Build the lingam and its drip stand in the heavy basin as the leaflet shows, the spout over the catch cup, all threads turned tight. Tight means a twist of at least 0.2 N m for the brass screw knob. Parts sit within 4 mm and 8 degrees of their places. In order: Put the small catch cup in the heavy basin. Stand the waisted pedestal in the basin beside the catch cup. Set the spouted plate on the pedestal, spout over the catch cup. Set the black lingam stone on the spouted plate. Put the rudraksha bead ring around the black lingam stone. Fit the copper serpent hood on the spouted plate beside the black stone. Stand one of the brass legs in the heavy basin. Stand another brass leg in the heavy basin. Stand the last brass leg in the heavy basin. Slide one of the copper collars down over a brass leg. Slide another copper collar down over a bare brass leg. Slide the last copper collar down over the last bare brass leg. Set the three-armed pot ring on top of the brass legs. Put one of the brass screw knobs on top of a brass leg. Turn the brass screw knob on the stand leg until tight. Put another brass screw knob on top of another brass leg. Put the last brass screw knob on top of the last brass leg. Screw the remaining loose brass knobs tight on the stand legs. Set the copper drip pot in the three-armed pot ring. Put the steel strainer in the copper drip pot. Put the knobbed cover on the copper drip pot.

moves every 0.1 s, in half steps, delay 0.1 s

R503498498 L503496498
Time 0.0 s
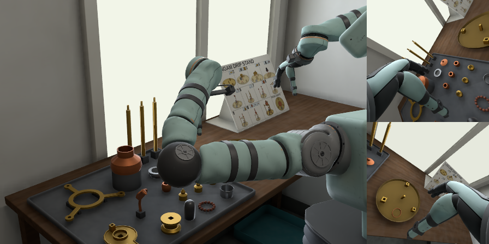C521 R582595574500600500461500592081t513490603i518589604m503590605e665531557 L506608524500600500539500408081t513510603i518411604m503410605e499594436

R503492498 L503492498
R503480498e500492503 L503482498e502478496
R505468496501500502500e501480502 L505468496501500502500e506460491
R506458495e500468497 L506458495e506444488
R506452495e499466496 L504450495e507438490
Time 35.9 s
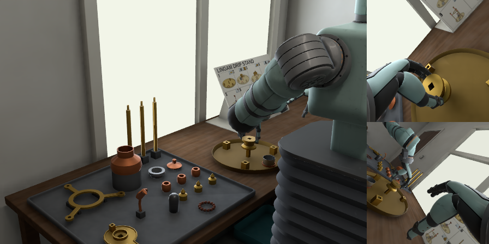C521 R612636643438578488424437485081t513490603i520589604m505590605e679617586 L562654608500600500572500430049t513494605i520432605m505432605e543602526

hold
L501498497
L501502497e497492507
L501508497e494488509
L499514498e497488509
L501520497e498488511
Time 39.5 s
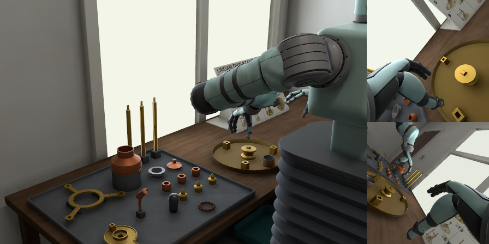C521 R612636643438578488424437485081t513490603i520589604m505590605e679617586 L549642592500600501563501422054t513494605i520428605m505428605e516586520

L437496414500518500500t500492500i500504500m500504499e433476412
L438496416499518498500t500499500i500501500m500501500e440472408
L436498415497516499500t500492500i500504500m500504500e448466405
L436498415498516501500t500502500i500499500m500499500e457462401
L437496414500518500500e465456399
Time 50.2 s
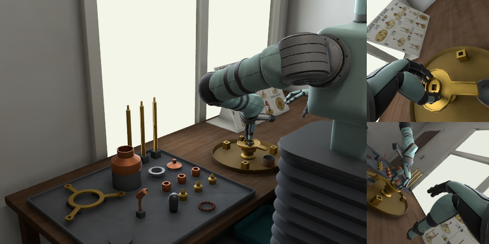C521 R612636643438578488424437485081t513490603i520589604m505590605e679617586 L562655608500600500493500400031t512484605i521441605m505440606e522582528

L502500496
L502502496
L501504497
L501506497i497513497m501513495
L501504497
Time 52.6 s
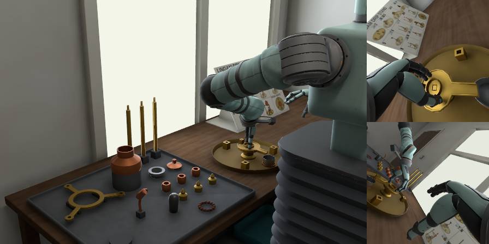C521 R612636643438578488424437485081t513490603i520589604m505590605e679617586 L562657608500600500493500400046t512490605i520432606m505432606e522583528

L479446461500488500500t500502500
L466462434500482500500
L455482412500476500500
L451494403500474500500
L452500400500474500500e456510421
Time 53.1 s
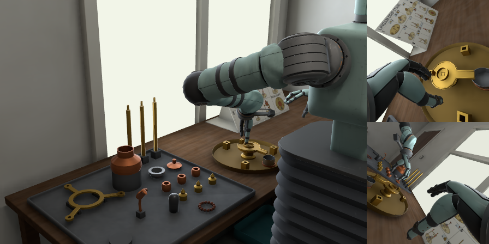C521 R612636644438578488424437486081t513490603i520589604m505590605e679617586 L555647595500600501506501400050t513492605i520429606m505430606e510579517

L451500403497472499500
L451500403497472499500
L451502403498472501500
L451502403498472501500e477500410
L450502401500474500500e482492409
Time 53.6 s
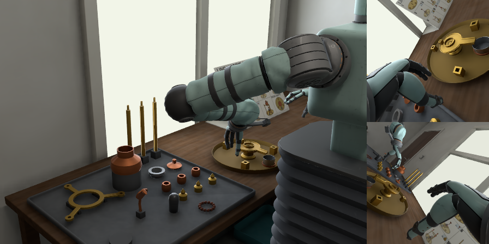C521 R612636643438578488424437485081t513490603i520589604m505590605e679617587 L541647568500600501532501405050t513492605i520429606m505430606e499582493

L452502400500474500500e485488407
L452502400497472499500e491486408
L450500401497472499500e497480407
L451500403498472501500e501474409
L452502405498474501500e504466414
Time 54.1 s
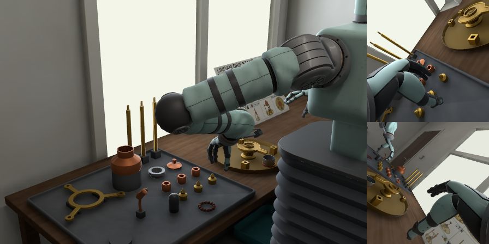C521 R612636643438578488424437485081t513490603i520589604m505590605e679617587 L528648542500600500555500416050t513492605i520429606m505430606e496578467

L449506407500478500500e509460415
L448508409500480500500e513456420
L449510418498486501500e514456436
L453512431498492501500e512458449
L460514442500494500500
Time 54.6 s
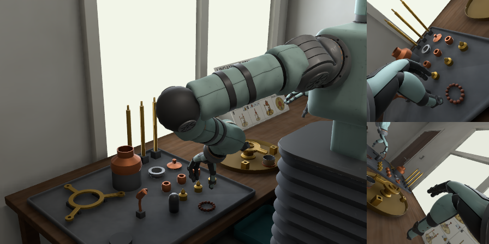C521 R612636643438578488424437485081t513490603i520589604m505590605e679617587 L513650517500600500570500429050t513492605i520429606m505430606e499567445

L469512456
L478508469
L484504479
hold
hold
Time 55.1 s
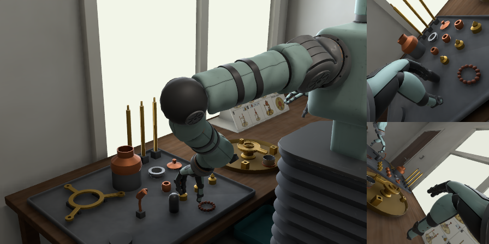C521 R612636643438578488424437485081t513490603i520589604m505590605e679617587 L505653506500600500572500430050t513492605i520429606m505430606e501561437

L502496499
hold
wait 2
L501498502
hold
hold
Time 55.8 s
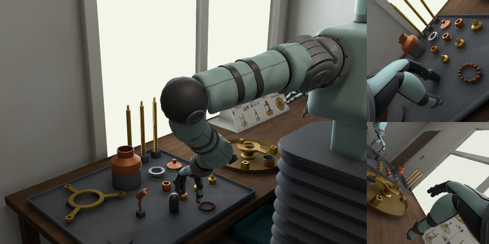C521 R612636643438578488424437485081t513490603i520589604m505590605e679617587 L505653506500600500572500431050t513492605i520429606m505430606e501561437

hold
L493496507
L481496515
L472498523
L465498530
L464496528
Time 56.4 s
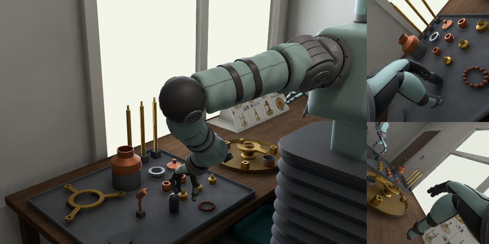C521 R612636643438578488424437485081t513490603i520589604m505590605e679617587 L501653509500600500572500430050t513492605i520429606m505430606e500561439

L470496524
L479496516e490494518
L486496511e493496514
hold
hold
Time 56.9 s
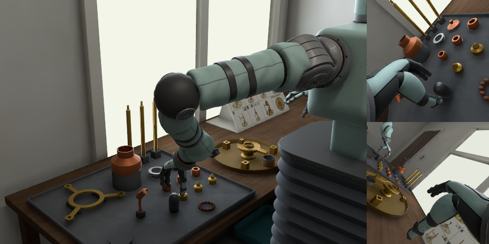C521 R612636643438578488423437485081t513490603i520589604m505590605e679617587 L493653515500600500572500430050t513492605i520429606m505430606e498561444

hold
hold
hold
L501498497
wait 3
L503508498
L503520498
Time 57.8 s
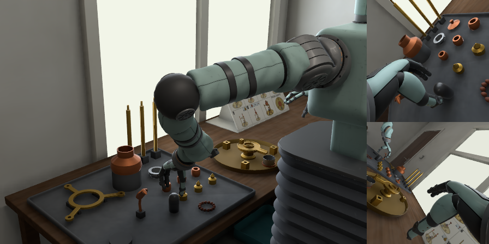C521 R612636643438578488424437485081t513490603i520589604m505590605e679617587 L493653515500600500572500430050t513492605i520429606m505430606e498561444

L501526497
L501528497t500498500i500501500m500504500
L502524499t500495500i500503500m500506500
L503518498
L502508499t500496500i500503500m500506500
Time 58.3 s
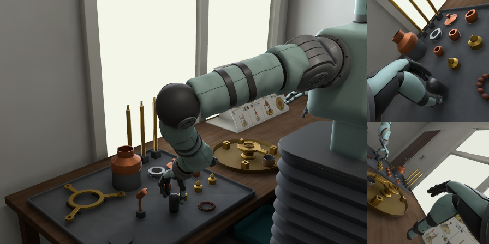C521 R612636643438578488423437485081t513490603i520589604m505590605e679617587 L493661515500600500572500430046t513490605i520430606m505433606e498566445

L502500499t500496500i500505500m500506500
Lt500496500m500506500
Lt500496499i500506499m500506499
Lt500496499i500507499m500506499
Lt500496500m500501500
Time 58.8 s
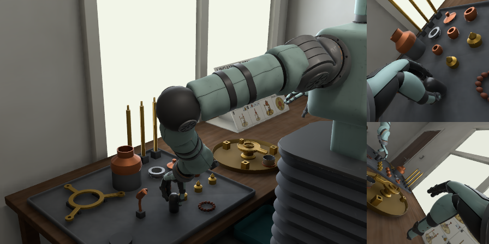C521 R612636643438578488424437485081t513490603i520589604m505590605e679617587 L493662515500600500572500430032t513484605i520437606m505442606e498568446

Lt500501500i500504500
Li500504500
Lt500496500i500501500m500503499
Lt500487498i500503499m500507498
hold
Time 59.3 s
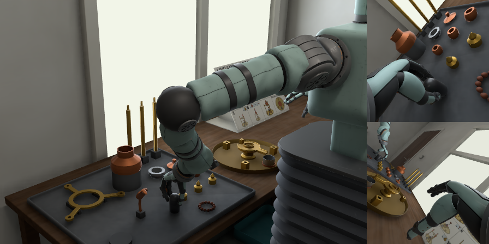C521 R612636643438578488424437485081t513490603i520589604m505590605e679617587 L494662515500600500572500431029t513484604i520442605m505443606e498568446

Lt501486497i499505499m500507498
L502494499t501486497i499506499m500507497
L502482499t501484496i499507498m500509496
L502466499i499508498
L510448501t501483496m499509497
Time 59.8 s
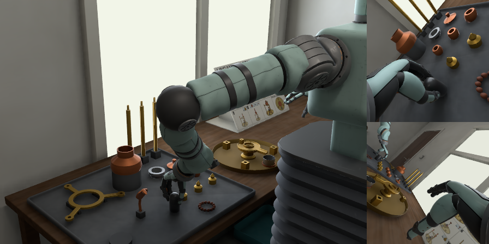C521 R612636643438578488423437485081t513490603i520589604m505590605e679617587 L494661515500600500572500431026t513481604i520443605m506444605e498567445

L525434505500504500500t501482495m499509497
L551440512500506500500t502480495i499509498m499510497e496470500
L575454520500508500500t502479494m500511496
L587468534500512500500
L586478549500514500500i499510497
